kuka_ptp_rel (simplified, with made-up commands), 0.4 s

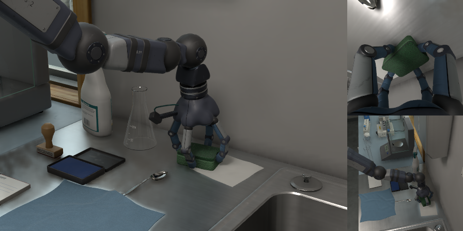R joints 14 40 47 -1 -78 -21, 531 -129 935, 14 -3 -99, 98 14 14, 67, tips 0 -42 147, 45 0 147, 0 42 146, -46 0 147. Torso joints 540. Base. Camera -495 -768 1498, 76 53 -36, 57 -82 0

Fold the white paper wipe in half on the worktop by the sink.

PTP_REL {A1 1.92, A2 -1.29, A3 3.77, A4 0.15, A5 -2.48, A6 -2.16}
GRIP(44.6)
SET_thumb({thumb_x 0.0, thumb_y 10.1, thumb_z -2.0})
SET_index({index_x -10.2, index_y -0.3, index_z -2.6})
SET_middle({middle_x 0.0, middle_y -15.4, middle_z -3.2})
SET_ring({ring_x 10.6, ring_y 0.7, ring_z -2.6})
